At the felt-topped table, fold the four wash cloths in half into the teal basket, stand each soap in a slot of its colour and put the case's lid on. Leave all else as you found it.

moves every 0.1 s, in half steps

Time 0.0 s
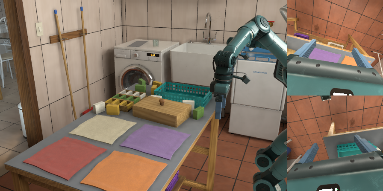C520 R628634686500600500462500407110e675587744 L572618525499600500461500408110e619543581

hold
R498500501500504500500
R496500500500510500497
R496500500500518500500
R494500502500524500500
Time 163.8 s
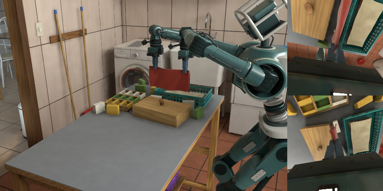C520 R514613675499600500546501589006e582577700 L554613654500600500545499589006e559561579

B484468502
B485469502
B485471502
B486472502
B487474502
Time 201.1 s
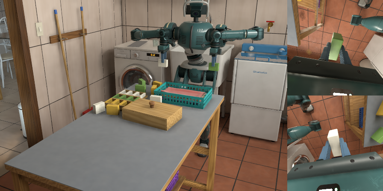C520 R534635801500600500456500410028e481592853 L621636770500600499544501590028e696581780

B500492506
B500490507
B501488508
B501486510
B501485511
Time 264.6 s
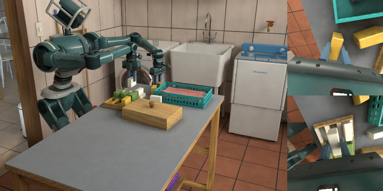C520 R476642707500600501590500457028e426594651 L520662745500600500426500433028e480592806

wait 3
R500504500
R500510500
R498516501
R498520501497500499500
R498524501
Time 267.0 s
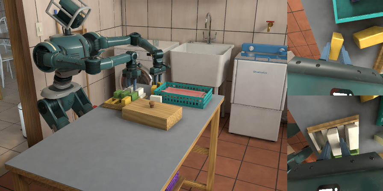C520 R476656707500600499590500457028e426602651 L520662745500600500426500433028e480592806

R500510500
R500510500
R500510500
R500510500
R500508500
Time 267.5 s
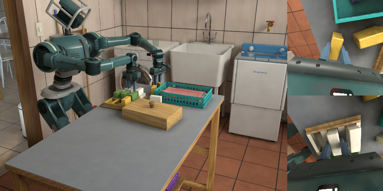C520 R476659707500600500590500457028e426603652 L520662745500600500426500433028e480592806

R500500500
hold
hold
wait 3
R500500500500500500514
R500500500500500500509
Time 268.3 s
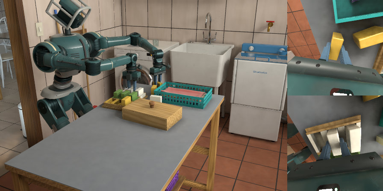C520 R476659707500600500590500457028e426603652 L520662745500600500426500433028e480592806

hold
hold
hold
hold
R500488500 L500486500
R500474500 L500470500
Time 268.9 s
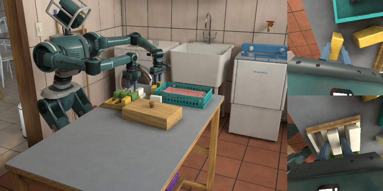C520 R476657707500600500590500457037e426602651 L520660745500600500426500433028e480592807

R500460500 L500456500
R498454497 L497446499500502500500
R495450482500502500500 L495440496500510500500
R493450462502504499503 L489440490500516500500
R487454442 L481446486500518500500
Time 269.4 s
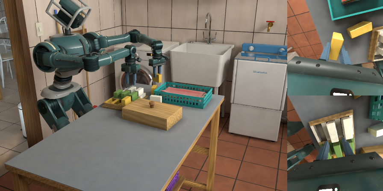C520 R474645701501600500589499455040e424596647 L518645743500600500420500440028e479587808

R486462429501504502503 L477456482500520500500
R485472427 L473474477500522500500
R487480430500502500500 L473488472500524500500
R487486430500502500500 L468496468500526500500
R487488428501502502504 L463496464501526502500
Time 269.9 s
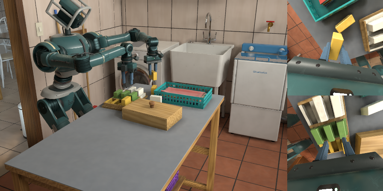C520 R471638684501600501588500453042e416593632 L511640737500600500410500457028e480585806

R486488426 L459496457501526502500e508490476
R487488423500502500500 L456496452500528500500e509490473
R486490421 L453496449500528500500e510492468
R487492420498502501504 L452498447498526501500e510490463
R489492422498502501500 L452498443498526501500e510494460
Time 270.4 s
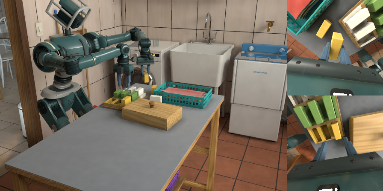C520 R467636662500600501588500452050e406592620 L499640724500600500402500481028e482582797

R487492423 L451498441500526500500e511492453
R487494423500502500500 L448498441500528500500e510494449
R488494425500502500504 L449496438500528500500
R491494430500502500500 L450498437498526501500
R492494432500502500500 L451500438498526501500
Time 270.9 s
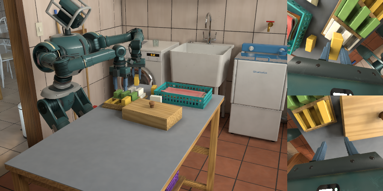C520 R463634640500600501587500450054e395592612 L483639706500600500400500510028e485581783

R493494436 L455500441500526500500
R494494438500502500503 L457498440500524500500
R494494442 L458500441500520500500
R495494447498502501500 L461502442500514500500
R496494448 L461502439498512501500
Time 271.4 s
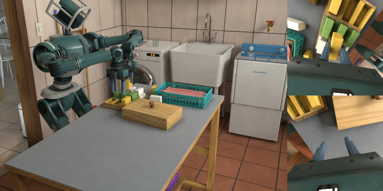C520 R461632624500600500586500449057e389591609 L471639690500600501404500528028e484581765

R497494450500502500500 L460504437498514501500
R498494452 L460506437499514498500e483498432
R497496454500502500503 L460506437499514498500e480496435
R498496459 L465504441500512500500
R499496465 L470504448498510501500
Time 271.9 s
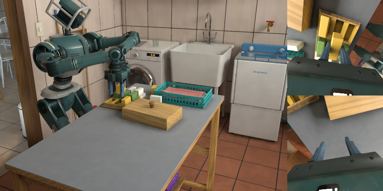C520 R460631611500600501585501448060e387591607 L461641673500600501408500540028e479581747

R500496474 L476504458498508501500
R501498483 L482502471500506500500
R499500491 L490500485500504500500
hold
R500500500
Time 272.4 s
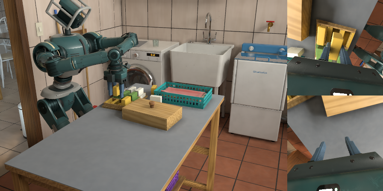C520 R460630608500600501585500448060e387590607 L458642668500600500410500544028e476582741

hold
L500502500
L500506500
L500510500
L501516502
L501522502
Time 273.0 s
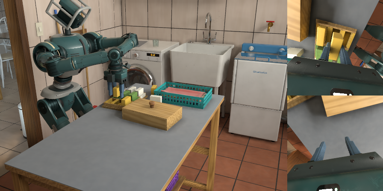C520 R460630608500600501585500448060e387590607 L458643668500600500410500544028e476583741

L502524499499500498500
L500526500
L500526500
L500524500
L500518500
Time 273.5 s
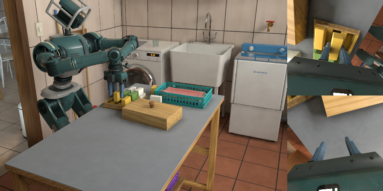C520 R460630608500600501585500448060e387590607 L458650668501600500410501544028e476587740

L500512500
L500506500
hold
hold
L500500500
L500504500
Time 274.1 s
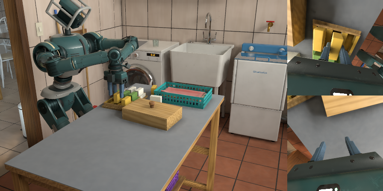C520 R460630608500600501585500448060e387590607 L458653668500600500410501544028e476588740

L500510500501500502500
L500512500
L500510500
L500510500
L500510500
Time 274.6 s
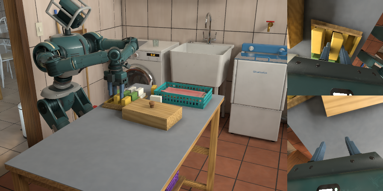C520 R460630608500600501585500448060e387590607 L458656668500600500410500544028e476590740

L500510500
L500510500
L500510500
L500510500
L500510500
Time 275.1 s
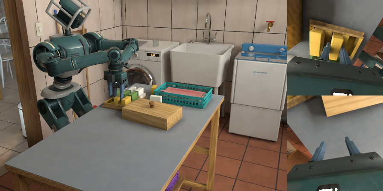C520 R460630608500600501585500448060e387590607 L458659668500600500410500544028e476591740

L500510500
L500500500
hold
hold
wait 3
L500500500500500500515
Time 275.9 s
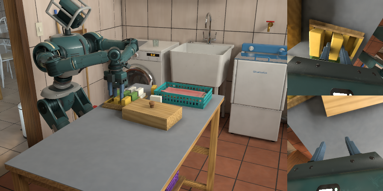C520 R460630608500600501585500448060e387590607 L458659668500600500410500544028e476591739

L500500500500500500509
hold
hold
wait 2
L500486500
L500470500
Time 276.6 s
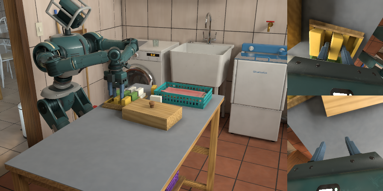C520 R460630608500600501585500448060e387590607 L458659668500600500410500544037e476591740

L500456500
L505450504
L523448521500498500500
L539454539500496500503
L547468548500496500500
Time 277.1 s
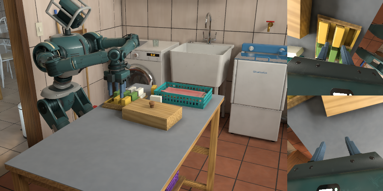C520 R460630608500600501585500448060e387590607 L463645672500600500409500542040e479584745

L552482552500496500500
L552492552500494500500
L552498552500492500500
L552500552500492500500
L553502554502492499500
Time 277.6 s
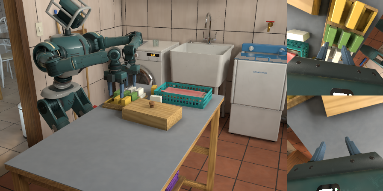C520 R460630608500600501585500448060e387590607 L477643687500600499407500537040e484584762

L555502553502492499500
L555500553500494500500
L556500555500494500500
L554500556500492500503
L554500556502492499500e499498548
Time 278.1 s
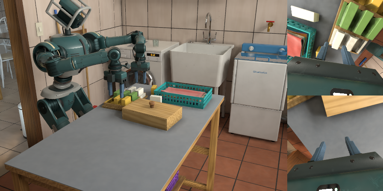C520 R460630608500600501585500448060e387590607 L492643701500600499405500530043e485585776

L554502556502492499500e497496544
L555500553500492500500
L552502552500494500500
L548506550500494500500
L542512544
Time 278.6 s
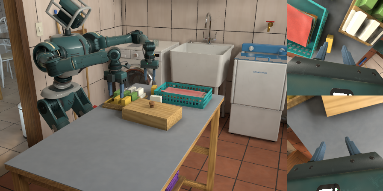C520 R460630608500600501585500448060e387590607 L507643716500600500403500524043e485585788

L533512534500498500500
L522508524500498500500
L510504512
hold
L500500500
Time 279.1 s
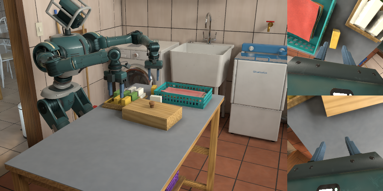C520 R460630608500600501585500448060e387590607 L512645721500600499403500522043e484587791

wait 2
L500504500
L500512500
L500520500
L500526500
L500530500502500499500
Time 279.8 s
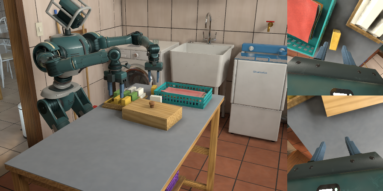C520 R460630608500600501585500448060e387590607 L512649721500600500403500522043e485589791

L500534500
L500534500
L501534502
L500532500
L500528500
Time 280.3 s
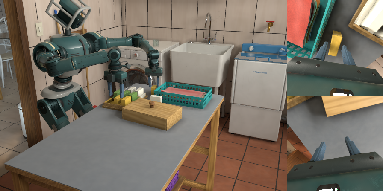C520 R460630608500600501585500448060e387590607 L512658721500600500403500522043e485592790

L500522500
L500514500
L500508500
hold
hold
